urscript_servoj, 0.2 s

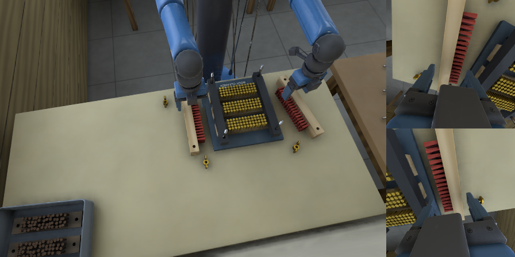R joints -5 -9 104 0 -95 5, 377 -188 76, 0 0 -100, 0 -100 0, 76. L joints -4 -7 102 0 -95 15, 390 196 75, 0 0 -100, 20 -98 0, 76. Torso joints 809. Base. Camera 767 -234 789, -38 5 -92, 16 99 -1
servoj([-0.0897, -0.1598, 1.8146, 0.0021, -1.6547, 0.0942]) # right
rq_move(50) # right
servoj([-0.0640, -0.1277, 1.7820, -0.0002, -1.6502, 0.2688]) # left
rq_move(50) # left
set_torso([0.809])
set_base([0.000, 0.000, 0.0000])

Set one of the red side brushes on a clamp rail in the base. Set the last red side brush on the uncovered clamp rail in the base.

servoj([-0.0910, -0.1599, 1.8080, 0.0012, -1.6480, 0.0954]) # right
servoj([-0.0669, -0.1271, 1.7749, -0.0016, -1.6432, 0.2714]) # left
set_base([0.000, 0.000, 0.0001])
